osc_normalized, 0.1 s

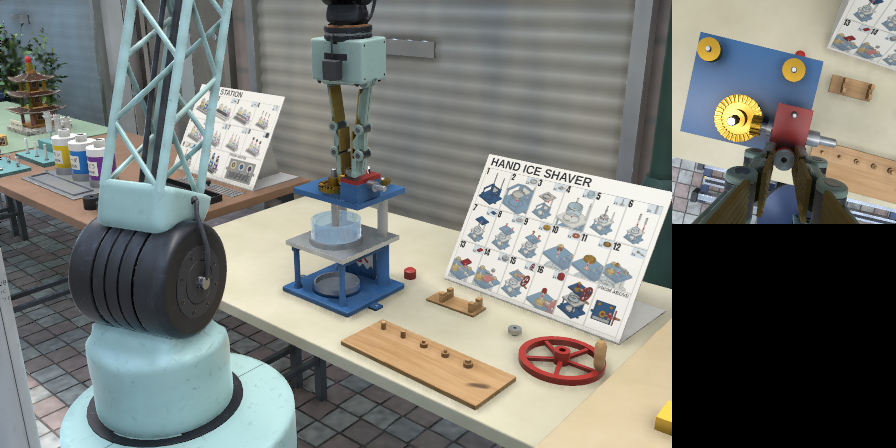R 233 -587 315, 0 0 -100, -100 -9 0, 22. Base. Camera -679 415 686, 65 -68 -35, -73 -68 -3

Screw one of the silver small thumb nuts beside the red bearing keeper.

[0.000, 0.000, -0.011, 0.000, 0.000, 0.000, 1.00, 0.000, 0.000, 0.000]
